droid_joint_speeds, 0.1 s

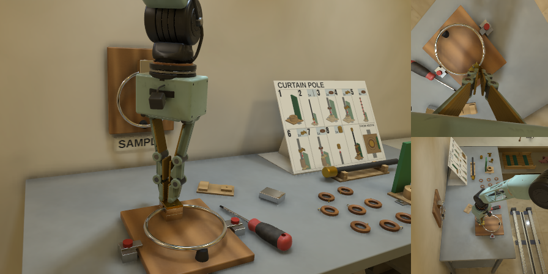R joints 44 57 87 0 36 5, 659 -618 71, 0 0 -100, 76 65 0, 7. Torso joints 182. Camera 44 -387 383, 86 -43 -28, -43 -90 6

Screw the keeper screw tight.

[-0.01, 0.00, 0.00, -0.03, 0.00, 1.58, 1.00, 0.000]
